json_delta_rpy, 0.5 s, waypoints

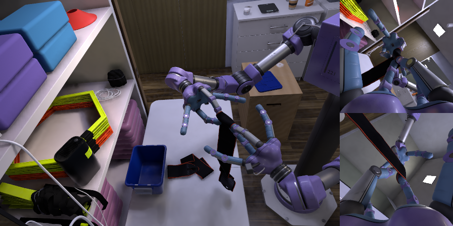R 693 -135 529, 0 99 -13, -11 13 98, 14, tips 0 -17 179, 146 0 157, 0 16 179, -145 0 158. L 688 -59 533, 0 -99 17, 24 16 96, 0, tips 0 10 182, 115 0 177, -1 -8 183, -116 0 177. Camera 1078 303 1140, -30 -66 -69, -83 54 -15

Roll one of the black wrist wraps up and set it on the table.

{"right": {"position": {"x": -5.8, "y": 0.1, "z": 0.0}, "rotation": {"roll": -0.4, "pitch": 20.6, "yaw": -3.0}, "thumb": {"thumb_x": 0.0, "thumb_y": -0.8, "thumb_z": -0.1}, "index": {"index_x": 0.1, "index_y": 0.0, "index_z": -0.1}, "middle": {"middle_x": -0.1, "middle_y": 0.1, "middle_z": 0.1}, "ring": {"ring_x": -1.4, "ring_y": 0.0, "ring_z": -0.6}}, "left": {"position": {"x": -0.1, "y": -0.2, "z": 0.1}, "thumb": {"thumb_x": 0.0, "thumb_y": -14.4, "thumb_z": -7.9}, "index": {"index_x": 0.7, "index_y": 0.0, "index_z": -0.1}, "middle": {"middle_x": 1.0, "middle_y": 20.2, "middle_z": -10.9}, "ring": {"ring_x": 0.1, "ring_y": 0.0, "ring_z": -0.1}}}
